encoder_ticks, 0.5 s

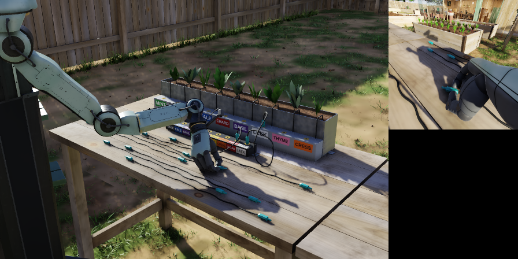R joints -60 35 61 -47 -97 133, 553 468 -3, 48 20 -86, 39 -92 0, 1, tips 22 40 127, 25 67 129, 8 52 86, -14 48 76. Torso joints 640. Base. Camera 1475 -635 760, -63 67 -38, 73 68 -3
1361,2449,2742,1510,950,3557,1,22,40,127,25,67,129,8,52,86,-14,48,76,640,0,0,2048

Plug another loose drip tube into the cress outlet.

1361,2448,2751,1509,944,3551,0,23,48,124,26,59,126,8,52,78,-14,49,71,640,0,0,2048
